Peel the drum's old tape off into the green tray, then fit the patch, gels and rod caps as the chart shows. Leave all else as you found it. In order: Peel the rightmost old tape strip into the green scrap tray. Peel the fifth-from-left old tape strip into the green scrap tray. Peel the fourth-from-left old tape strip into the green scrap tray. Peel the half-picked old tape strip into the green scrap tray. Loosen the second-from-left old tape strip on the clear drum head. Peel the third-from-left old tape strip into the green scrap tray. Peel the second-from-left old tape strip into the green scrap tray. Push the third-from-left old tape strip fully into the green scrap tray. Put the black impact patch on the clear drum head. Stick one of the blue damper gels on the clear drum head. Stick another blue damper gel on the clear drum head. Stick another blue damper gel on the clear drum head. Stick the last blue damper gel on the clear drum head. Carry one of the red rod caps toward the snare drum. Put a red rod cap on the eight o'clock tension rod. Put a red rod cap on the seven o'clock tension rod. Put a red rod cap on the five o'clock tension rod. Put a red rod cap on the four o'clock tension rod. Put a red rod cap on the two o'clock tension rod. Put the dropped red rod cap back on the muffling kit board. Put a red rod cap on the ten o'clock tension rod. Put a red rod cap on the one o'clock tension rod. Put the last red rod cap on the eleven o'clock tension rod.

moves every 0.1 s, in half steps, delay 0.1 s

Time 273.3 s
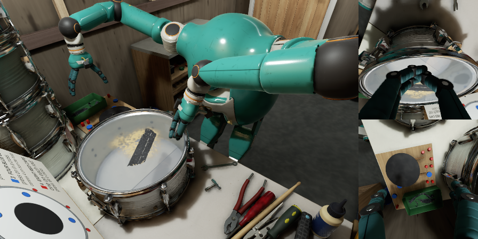C540 R399608438495600496425493434126t500425646i512574647m488574647e424551512 L491622372458591495501495400000t500496640i512509638m488503644e561543322

R583498401495528505500
R584498398495528505500
R583502401495528505500
R583502401495528505500e478514373
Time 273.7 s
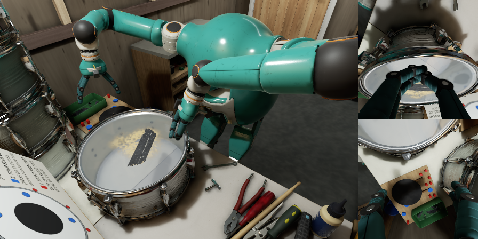C540 R417607417488599494414487451126t500425646i512574647m488574647e415555495 L491622372458591495501495400000t500496640i512509638m488503644e561543322

R585504400497520503500
R585508402
R583512402500502500500
R581514403
